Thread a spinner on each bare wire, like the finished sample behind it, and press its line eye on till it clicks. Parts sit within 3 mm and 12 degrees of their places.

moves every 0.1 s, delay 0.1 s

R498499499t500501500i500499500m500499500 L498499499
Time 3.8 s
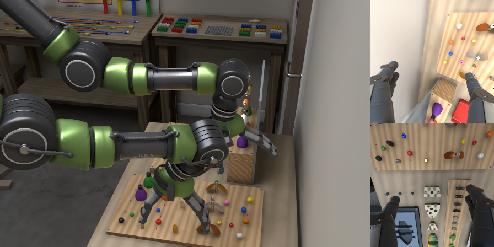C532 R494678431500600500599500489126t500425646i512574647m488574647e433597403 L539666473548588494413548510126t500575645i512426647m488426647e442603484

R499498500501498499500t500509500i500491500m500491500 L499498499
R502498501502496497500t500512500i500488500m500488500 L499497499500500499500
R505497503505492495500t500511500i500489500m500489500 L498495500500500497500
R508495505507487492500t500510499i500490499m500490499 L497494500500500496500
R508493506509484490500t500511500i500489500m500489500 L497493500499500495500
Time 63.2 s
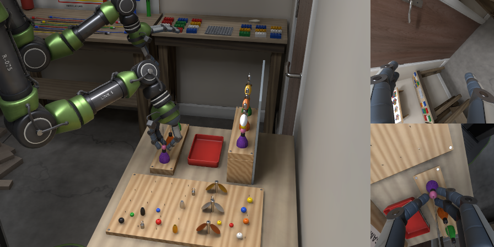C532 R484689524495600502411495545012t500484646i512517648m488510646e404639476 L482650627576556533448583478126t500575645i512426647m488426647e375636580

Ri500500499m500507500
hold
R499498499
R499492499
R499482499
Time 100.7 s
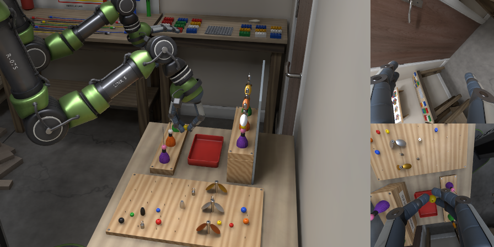C532 R498662511496600500403496523007t500486645i512507647m488512647e412638477 L482650627576556533448583478126t500575645i512426647m488426647e375636580

R465496526
R477501517
R487505509
R494505504
R498504501
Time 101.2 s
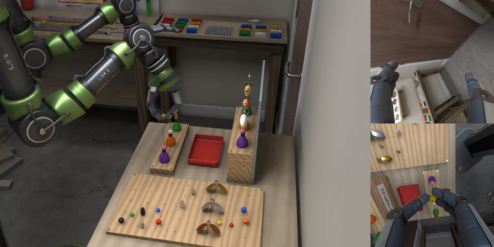C532 R484661521495600501403495522007t500486645i512507647m488512647e406638476 L482650627576556533448583478126t500575645i512426647m488426647e375636580

hold
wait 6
R499500499
hold
hold
R498505499
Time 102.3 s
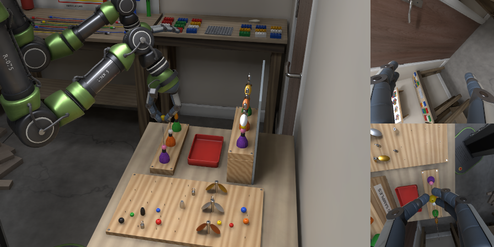C532 R484662522495600501403495522007t500486645i512507647m488512647e406638476 L482650627576556533448583478126t500575645i512426647m488426647e375636580

R497510500
R497511500
R499507500
R499505499
R499504499
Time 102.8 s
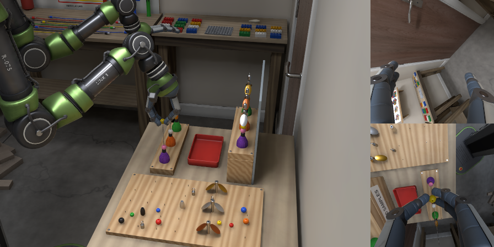C532 R483666522495600501403495522007t500486645i512507647m488512647e405639475 L482650627576556533448583478126t500575645i512426647m488426647e375636580

R499504499
R499503499
R499502499
hold
hold
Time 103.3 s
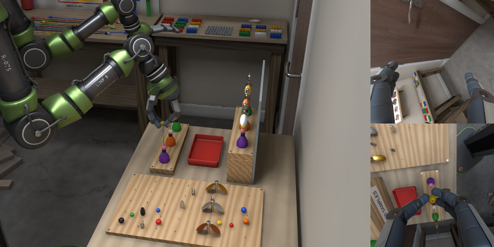C532 R483667522495600501403495522007t500486645i512507647m488512647e404639475 L482650627576556533448583478126t500575645i512426647m488426647e375636580

hold
R499506500
R499513500
R499522499
R499527499
R499530499
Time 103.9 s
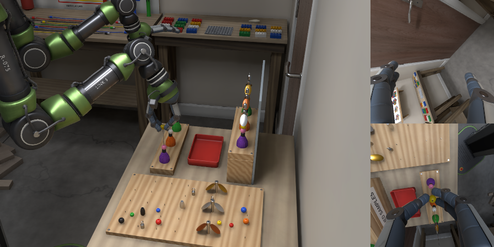C532 R483671522495600501403495522007t500486645i512507647m488512647e403639474 L482650627576556533448583478126t500575645i512426647m488426647e375636580

R499531500
R499527500
R499521500
R499512499
hold
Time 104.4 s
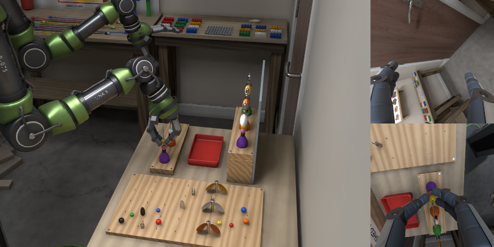C532 R483684522495600501403495522007t500486645i512507647m488512647e401639473 L482650627576556533448583478126t500575645i512426647m488426647e375636580

hold
hold
Rt500501500m500498500
Rt500501500m500499500
Rt500498500i500502500m500502500
Rt500497500i500503500m500503500
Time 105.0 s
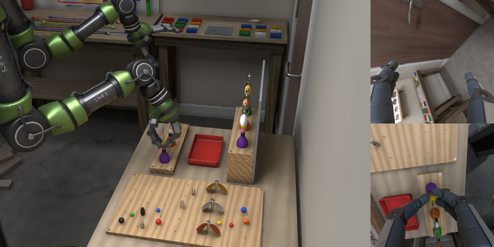C532 R483686522495600501403495522007t500486645i512507647m488512647e401639472 L482650627576556533448583478126t500575645i512426647m488426647e375636580

Rt500495500i500505500m500504500
Rt500495500i500509500m500504500
Rt500498500i500508500
hold
hold
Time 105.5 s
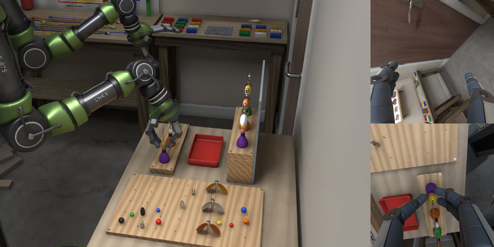C532 R483686521495600501403495522018t500481645i512515647m488517647e401639472 L482650627576556533448583478126t500575645i512426647m488426647e375636580

hold
R500496500
R500490500
R499479500
R499466500
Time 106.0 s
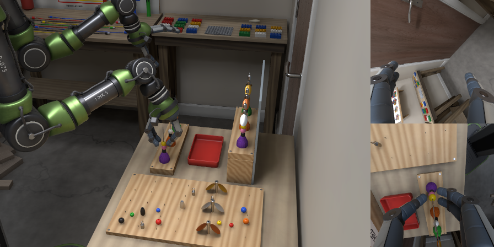C532 R483684522495600501403495522019t500481645i512517647m488518647e401639472 L482650627576556533448583478126t500575645i512426647m488426647e375636580

R498456497
R498451494
R496457484500502500500
R493468470500504500500
R490485456500508501500
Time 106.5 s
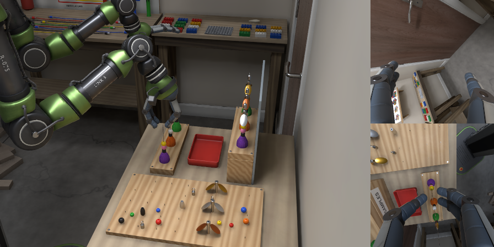C532 R483665518495600502403495523019t500481645i512517647m488518647e403639474 L482651627576556533448583478126t500575645i512426647m488426647e375636580

R488500448500513501500
R488512445500518501500
R488520445499520501500
R489525447499520500500
R489529448499520500500
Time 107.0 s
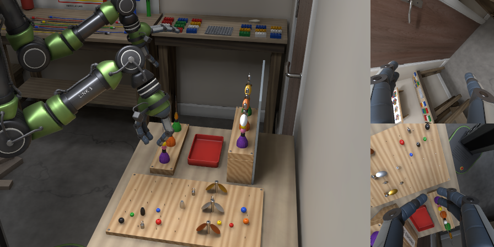C532 R478667495494600503411493545019t500481645i512517647m488518647e393639467 L482650627576556533448583478126t500575645i512426647m488426647e375636580

R489532450500520500500
R489535452500520500500
R489537456500517500500
R490538460500513500500
R492536469499508500500
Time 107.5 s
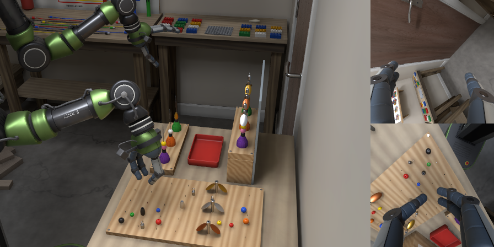C532 R474683474495600505428493569019t500481645i512517647m488518647e381638466 L482650627576556533448583478126t500575645i512426647m488426647e375636580

R495531480499504500500
R497523489
R498515496
R499509499
R499505500
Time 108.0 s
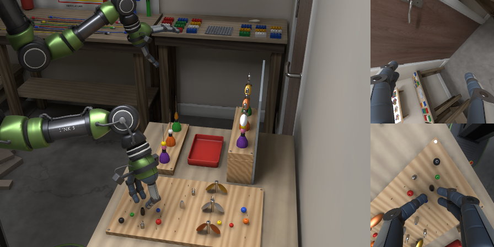C532 R473695467495600505432493573019t500481645i512517647m488518647e377637467 L482650627576556533448583478126t500575645i512426647m488426647e375636580

hold
hold
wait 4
R499504499
R499509499
R499514499
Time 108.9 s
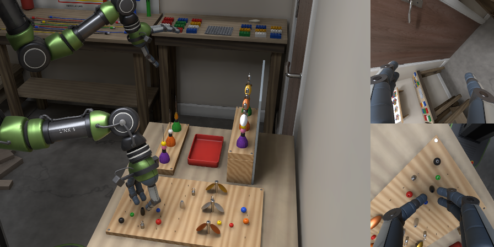C532 R473696466495600505432493573019t500481645i512517647m488518647e377637467 L482650627576556533448583478126t500575645i512426647m488426647e375636580

R499515500
R499513500
R499510500
hold
hold
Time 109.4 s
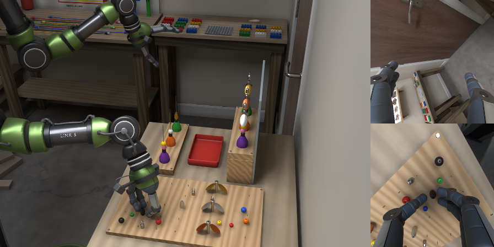C532 R472702466495600505432493573019t500481645i512517647m488518647e378637467 L482650627576556533448583478126t500575645i512426647m488426647e375636580

hold
Rt500503500i500496500m500495499
Rt500504500i500495500m500494499
Rt500504500i500495500
Rt500504500i500495500m500495500
Rt500504500i500495500m500496500
Rt500504500i500500499m500496500
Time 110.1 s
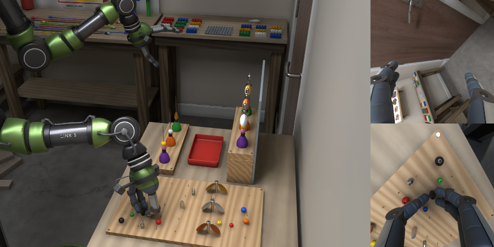C532 R473702466495600505432493573010t500486645i512513647m488512646e378637467 L482650627576556533448583478126t500575645i512426647m488426647e375636580

Rt500504500i500500499m500495500
Rt500499500m500495500
hold
Rt500503499i500496499m500499499
hold
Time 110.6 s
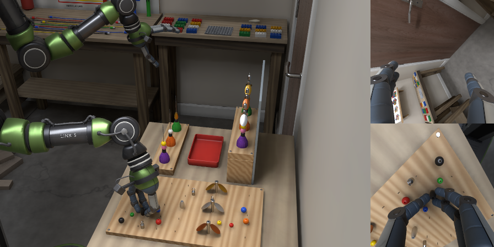C532 R473702466495600505432493573005t500487645i512514647m488506647e378637467 L482650627576556533448583478126t500575645i512426647m488426647e375636580

Ri500497499
Ri500497499
R499498500i500496499
R499495500
R499491500
